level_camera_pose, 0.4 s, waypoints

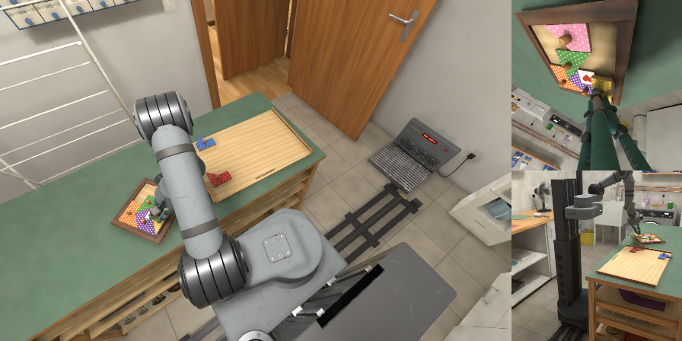R -356 772 297, -57 80 -19, 75 60 27, 17. Base. Camera 840, 0 84 54, 100 0 0
R411693324443580481575560527017 B500500500

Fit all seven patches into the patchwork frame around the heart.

R411694324444580481576560527013
